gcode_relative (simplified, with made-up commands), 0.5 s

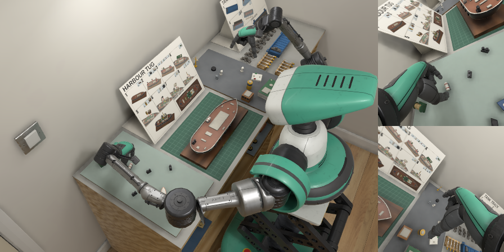R 468 -346 255, 1 1 -100, 100 -1 1, 72, tips 15 -12 123, 15 105 124, 6 44 74, -9 40 66, -21 39 60. L 623 300 51, -1 0 -100, -30 95 0, 25, tips 15 -19 125, 15 -74 125, 6 -43 74, -10 -40 66, -21 -39 60. Base. Camera 26 771 1155, 35 -53 -77, -84 -55 0

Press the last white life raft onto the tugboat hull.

T1 G91 G1 X0.0 Y0.0 Z0.0 A0.0 B0.0 C0.0 S71.7
T2 G91 G1 X-0.3 Y0.8 Z-14.6 A0.0 B0.0 C0.0 S14.3
T2 M100 (thumb) -0.1 -8.2 0.0
T2 M100 (index) 0.0 5.0 0.0
